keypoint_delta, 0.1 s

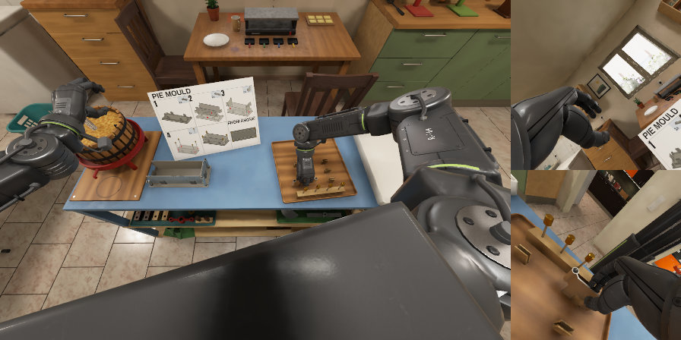R 200 636 317, 0 100 -1, 12 -1 -99, 14, tips 13 25 104, 20 51 106, 6 52 105, -9 33 55, -18 33 50. L -396 303 379, -9 62 78, 6 79 -61, 32, tips 13 -17 105, 20 -62 106, 5 -61 105, -8 -34 55, -18 -33 50. Base. Head -16 60. Camera 707, 0 87 49, 100 0 0

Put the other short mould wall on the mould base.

R501511500500499492498499508t500503500i500494500m500495500r500500500l500500500 L500500500500496503500504497t500500500i499500500m500500500r500500500l501500499 B500500500 E500500
